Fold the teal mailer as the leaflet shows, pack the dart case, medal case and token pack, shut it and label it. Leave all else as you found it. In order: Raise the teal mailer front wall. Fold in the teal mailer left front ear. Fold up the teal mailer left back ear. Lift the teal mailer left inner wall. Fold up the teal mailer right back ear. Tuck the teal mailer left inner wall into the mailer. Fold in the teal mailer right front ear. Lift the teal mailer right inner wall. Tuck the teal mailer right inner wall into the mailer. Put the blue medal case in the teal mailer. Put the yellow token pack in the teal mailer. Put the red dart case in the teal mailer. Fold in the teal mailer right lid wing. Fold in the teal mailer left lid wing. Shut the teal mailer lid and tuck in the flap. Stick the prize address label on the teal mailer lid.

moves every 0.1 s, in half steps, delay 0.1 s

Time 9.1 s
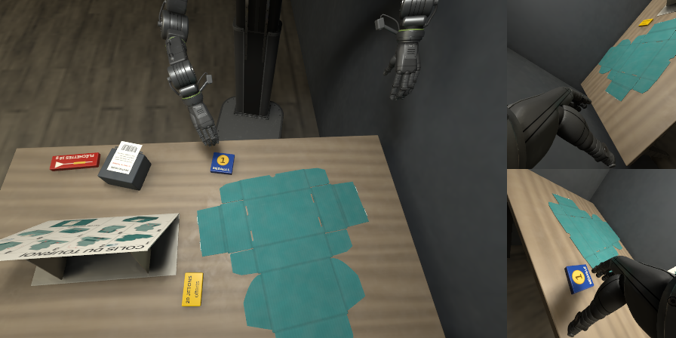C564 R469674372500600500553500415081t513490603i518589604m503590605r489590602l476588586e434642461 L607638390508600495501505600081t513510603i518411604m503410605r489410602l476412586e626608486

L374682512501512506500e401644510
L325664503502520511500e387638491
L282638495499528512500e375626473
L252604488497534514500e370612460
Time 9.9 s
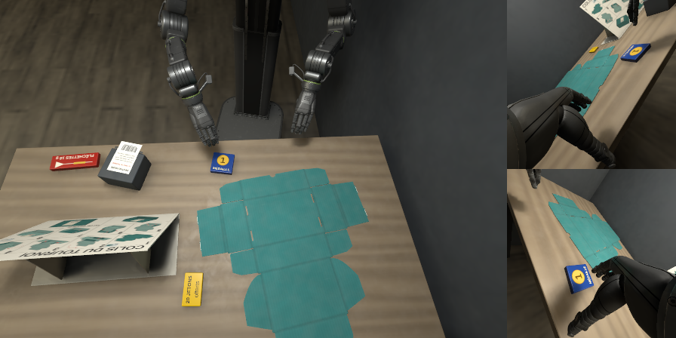C564 R469674372500600500553500415081t513490603i518589604m503590605r489590602l476588586e434642461 L536676388496599490533511594081t513510603i518411604m503410605r489410602l476412586e585646477

L312470506484532507500
L354468510487526505500e435514462
L401474510491518504500
L449484509495510503500
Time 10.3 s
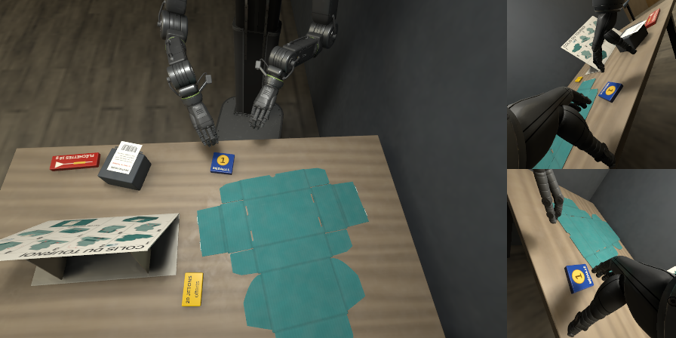C564 R469674372500600500553500415081t513490603i518589604m503590605r489590602l476588586e434642461 L507671388491598483548519586081t513510603i518411604m503410605r489410602l476412586e571650470

hold
L497498503
hold
hold
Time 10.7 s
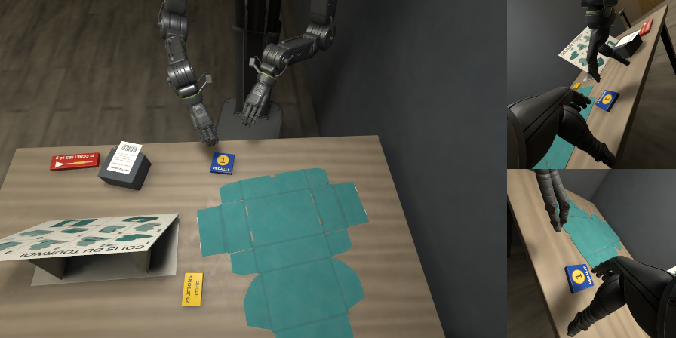C564 R469674372500600500553500415081t513490603i518589604m503590605r489590602l476588586e434642461 L505670389490598482549521585081t513510603i518411604m503410605r489410602l476412586e570650470

L502500500
hold
B502500502
B508500506
B518499513
B528498520
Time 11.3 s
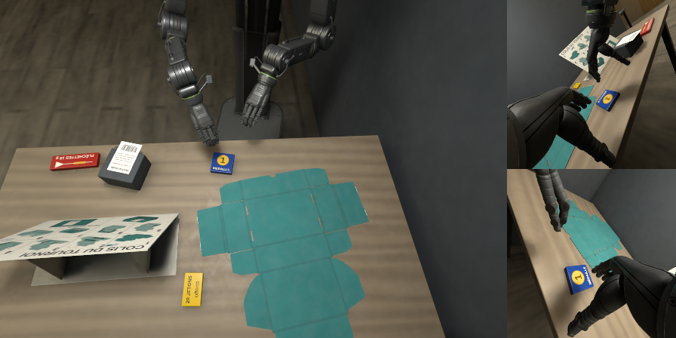C564 R471674369500600500554500416081t513490603i518589604m503590605r489590602l476588586e435642456 L506670386490598482547521586081t513510603i518411604m503410605r489410602l476412586e570650467

B536498527
B543499532
B550499537
B555499541
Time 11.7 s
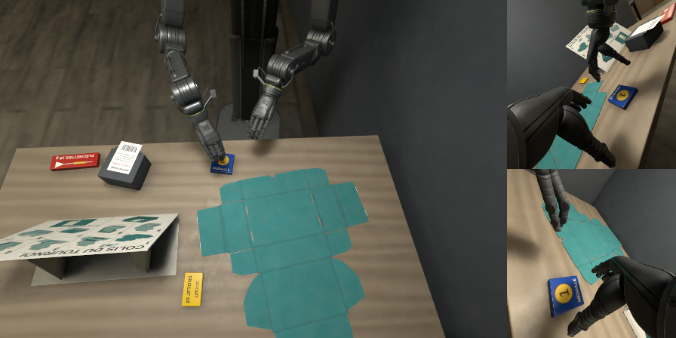C564 R478674351500600500561500421081t513490603i518589604m503590605r489590602l476588586e436642432 L512670371491598481541520589081t513510603i518411604m503410605r489410602l476412586e570650456

B557499543
B558499544
B559499544
B558498543
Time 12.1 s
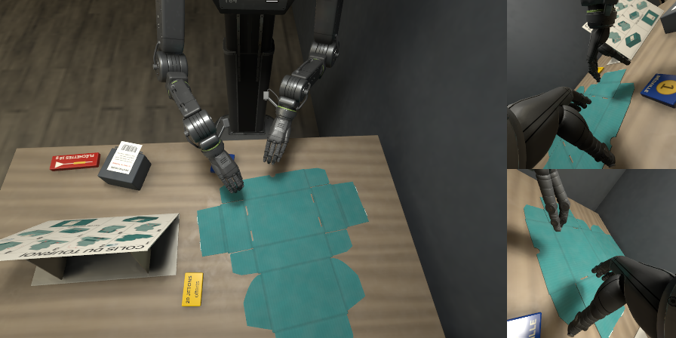C564 R494674324500600500570500429081t513490603i518589604m503590605r489590602l476588586e442642399 L526670348494598481529520594081t513510603i518411604m503410605r489410602l476412586e572650440

B554498540
B549499536
B543499532
B535499527
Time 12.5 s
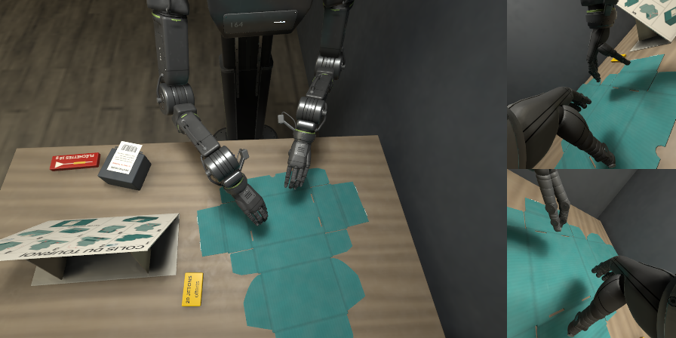C564 R513675300500600500579500438081t513490603i518589604m503590605r489590602l476588586e450642372 L541671327496598480517520596081t513510603i518411604m503410605r489410602l476412586e575650426

B526499520
B518499513
B509499506
hold
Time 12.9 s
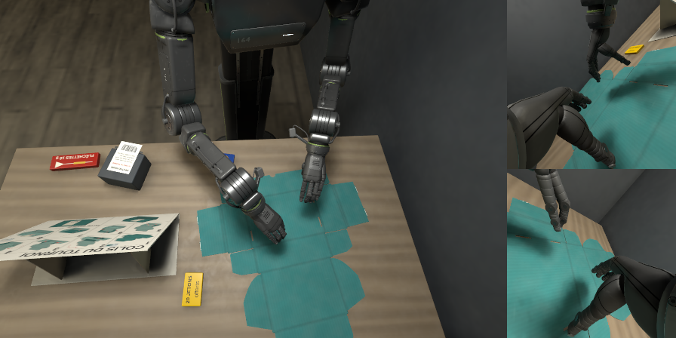C564 R520674292500600500581500442081t513490603i518589604m503590605r489590602l476588586e454642362 L547670321497598480513520597081t513510603i518411604m503410605r489410602l476412586e577650421

hold
hold
hold
hold
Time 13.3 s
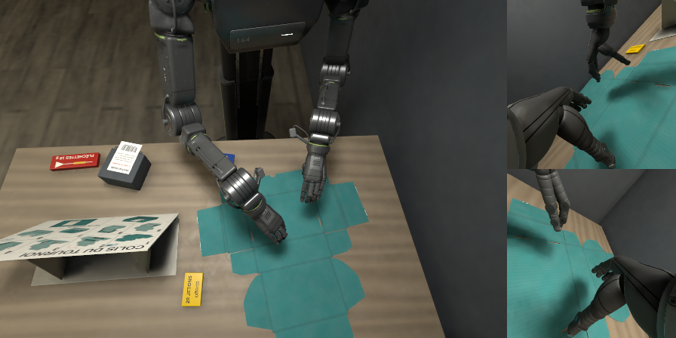C564 R520674293500600500581500442081t513490603i518589604m503590605r489590602l476588586e454642361 L547670322497598480513521597081t513510603i518411604m503410605r489410602l476412586e577650421

hold
Li499500500m500511500r500504501
Li497500500m500533492r500524499l501513505
Li496500500m501548473r501551481l504539502
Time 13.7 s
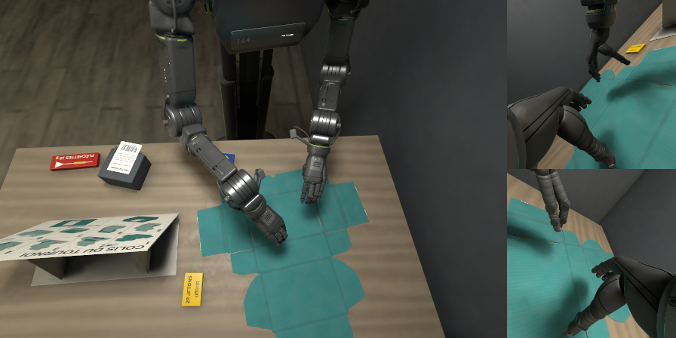C564 R520674292500600500581500442081t513490603i518589604m503590605r489590602l476588586e454642361 L547670321497598480513520597081t513510603i517411604m503424605r489417603l477415587e577650421

Li496500500m502540461r502550460l506553481
Lm502520466r503530456l504541462
Ll503517464
Lm500501493l501502482
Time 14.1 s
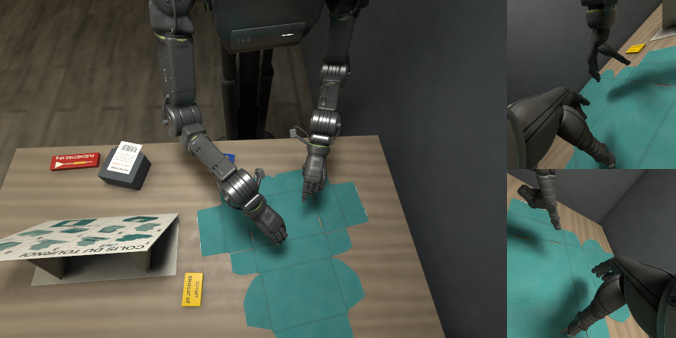C564 R520674292500600500581500442081t513490603i518589604m503590605r489590602l476588586e454642361 L547670321497598480513520597061t513510603i513412604m505463566r492466562l482468563e577650421

Lr500499497
Lr500500498l501500498
Ri499500500m500489500r500496501 Lr500500499
Ri497500500m500467492r500476499l501487505
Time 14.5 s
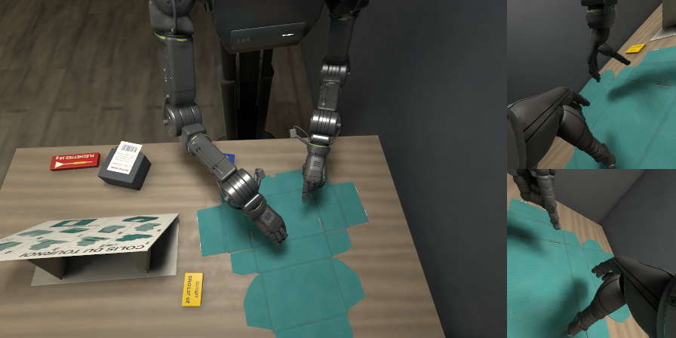C564 R520674292500600500581500442081t513490603i518589604m503588605r490589602l476588586e454642361 L547670321497598480513520597060t513511603i513412604m505463562r492466556l483468552e577650421

Ri496500500m501452473r501449481l504461502 Ll500500499
Ri496500500m502460461r502450459l506447481
Rm502479466r503470459l504459462
Rr502492474l503483464
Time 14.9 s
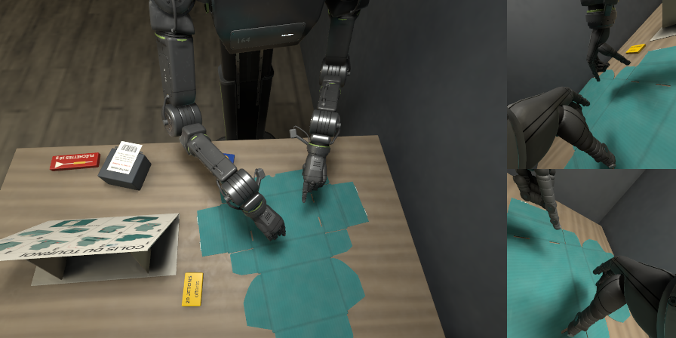C564 R520674292500600500581500442061t513490603i513588604m505538569r492534568l482534571e454642361 L547670321497598480513520597060t513511603i513412604m505463562r492466556l482468551e577650421

Rm500499493l501498482
Rr500500495l501500494
R500502502t500501500i500499500r500500496l500500497 L500502502t500499500i500501500
R499512504t500506502i500494502m500500499 L499508504t500494502i500506502r500500499l500499499
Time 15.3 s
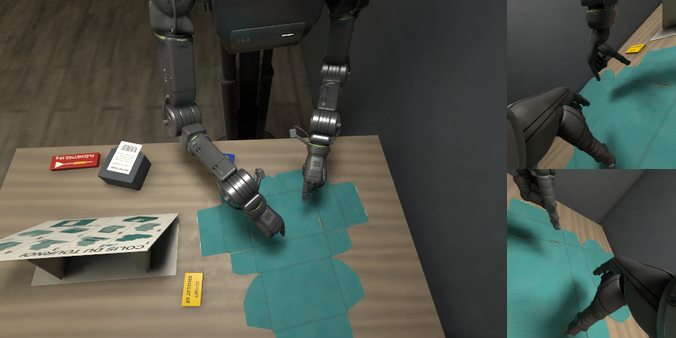C564 R520675292500600500581500442058t513490603i513586605m505537562r492533556l482532551e454642361 L547671321497598480513520597059t513510603i513414605m505463562r492466555l482468551e577650421

R499522504t500503501i500497501m501500500l500501499 L497516503t500497501i500503501r499500500
R497528503t500507502i500497501m501500500 L497520505t500493502i500503501r499500500
R497528503t500514502i500490502m500500498r500500498l500501498 L497522505t500486502i500510502m500500498r500500499l500500498
R497528503t500503500i500499500m499500500r500501500l500500499 L499522506t500497500i500501500m501500500r501500500l500501500
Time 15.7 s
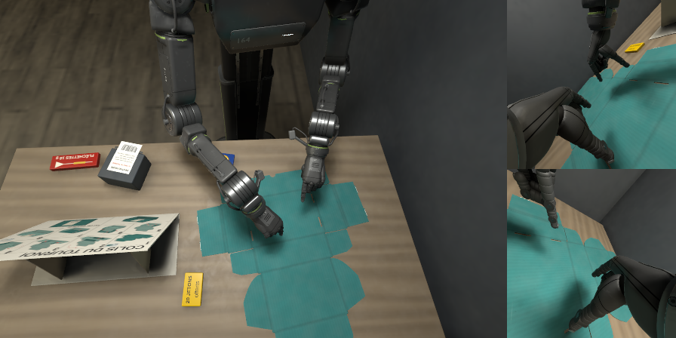C564 R520679293500600500581500442048t513498606i513580606m506537562r492533555l482533550e454643362 L547674322497598480513520597049t513502606i513420606m505463562r491466555l482467550e576650422

R499528506t500501498i500500498l500500501 L497520503t500499498i500500498m500500501
R499530506t500498495r500500501l500500501 L497520503t500502495m500500501r500500501l500500501
R499530506t500502494i500498492m500500501 L497520503t500498494i500502492
R497530503t500503494 L497520503t500497494
